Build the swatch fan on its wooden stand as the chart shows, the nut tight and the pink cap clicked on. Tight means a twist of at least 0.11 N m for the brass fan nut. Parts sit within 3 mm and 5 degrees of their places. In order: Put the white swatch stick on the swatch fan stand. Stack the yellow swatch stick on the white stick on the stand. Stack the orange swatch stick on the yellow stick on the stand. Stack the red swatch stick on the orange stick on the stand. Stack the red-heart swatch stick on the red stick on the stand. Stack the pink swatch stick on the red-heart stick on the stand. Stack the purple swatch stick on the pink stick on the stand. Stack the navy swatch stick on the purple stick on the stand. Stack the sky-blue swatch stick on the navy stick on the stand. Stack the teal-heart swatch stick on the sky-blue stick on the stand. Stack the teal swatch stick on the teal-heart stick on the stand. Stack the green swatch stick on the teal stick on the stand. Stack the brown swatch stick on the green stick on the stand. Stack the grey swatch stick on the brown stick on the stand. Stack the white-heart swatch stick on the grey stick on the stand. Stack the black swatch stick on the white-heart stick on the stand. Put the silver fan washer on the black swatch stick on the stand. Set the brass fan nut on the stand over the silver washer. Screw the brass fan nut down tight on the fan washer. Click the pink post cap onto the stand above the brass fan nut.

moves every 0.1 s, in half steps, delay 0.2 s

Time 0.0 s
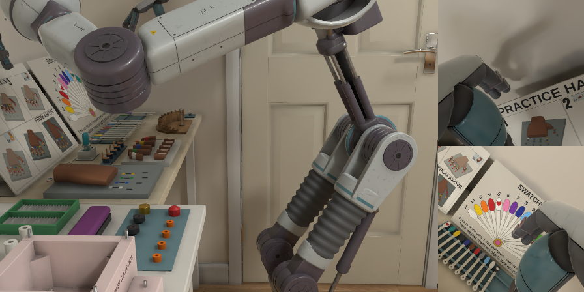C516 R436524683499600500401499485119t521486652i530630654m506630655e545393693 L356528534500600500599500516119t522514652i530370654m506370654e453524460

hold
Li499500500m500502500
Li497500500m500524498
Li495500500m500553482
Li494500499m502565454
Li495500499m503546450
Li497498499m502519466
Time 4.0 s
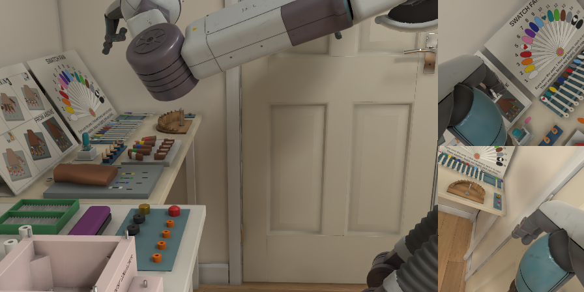C516 R582523679498600501409498542119t521486652i530630654m506630655e680395628 L432527600500600501591500459086t522514652i522370653m508445593e471524486

R502498497
R499500494501498503500
R493506496
R488512497499496502500
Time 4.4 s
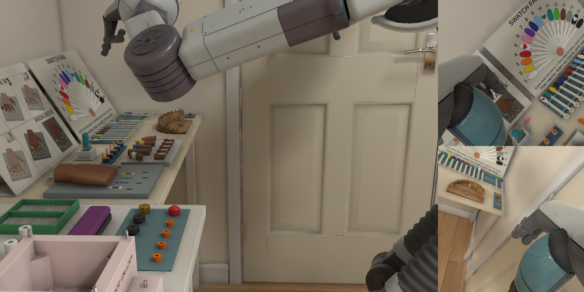C516 R581524680499600501409499542119t521486652i530630654m506630655e679395628 L431528601500600500591500459086t522514652i522370653m508445593e471524486

R483512496499494502500
R483514494499494502500
R483514489499494504500
R480516487499492504500
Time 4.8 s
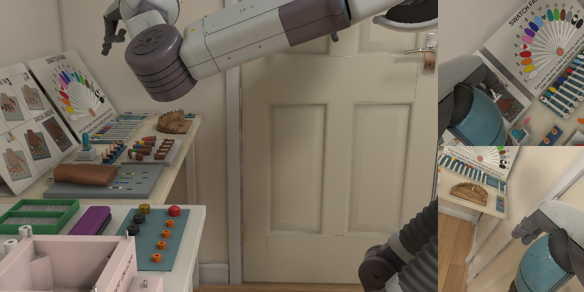C516 R578526679497600500408497540119t521486652i530630654m506630655e680397631 L431528601500600500591500459086t522514652i522370653m508445593e471524486

R475520486499492504500
R471522486498490506500
R469522485499490509500
R469524482499490509500
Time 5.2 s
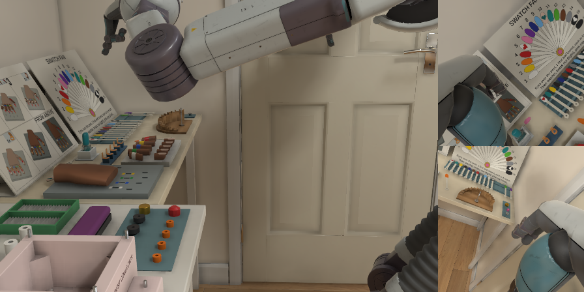C516 R574529676494600500406495535119t521486652i530630654m506630655e678400636 L431528600500600500591500459086t522514652i522370653m508445593e471524486

R466526478499490509500
R465528477499490509500
R463528476501488510500
R460528474501488510500
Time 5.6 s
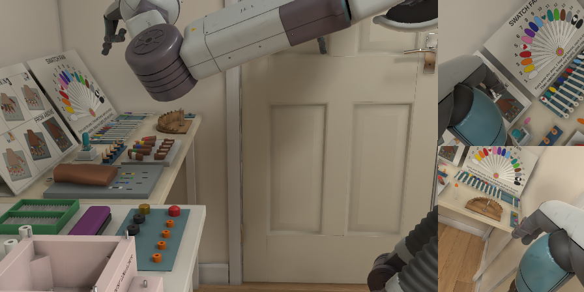C516 R567534672489599498404489527119t521486652i530630654m506630655e678407643 L431528601500600500591500459086t522514652i522370653m508445593e471524486

R460528474500490512500e493546541
R459530471500490512500e499556542
R458530470501490513500e500562543
R459530468500490514500e496562543
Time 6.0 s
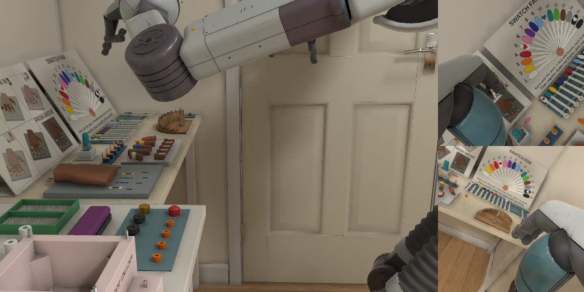C516 R557541666481598497403481518119t521486652i530630654m506630655e675418654 L431528601500600500591500459086t522514652i522370653m508445593e471524486

R458530465500490514500e496564543
R456528464500490514500e497570541
R456528464500492514500e497574538
R458528465500494514500e495578537
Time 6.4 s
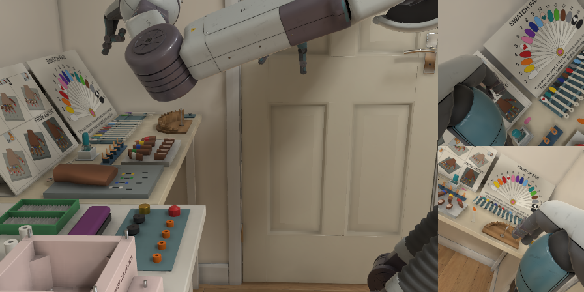C516 R547547659471596495405472511119t521486652i530630654m506630655e674431663 L431528601500600500591500459086t522514652i522370653m508445593e471524486

R458526465502496516500e494580534
R459526464502496516500e494584532
R460528462502496516500e493590529
R459524464502498516500e495590526
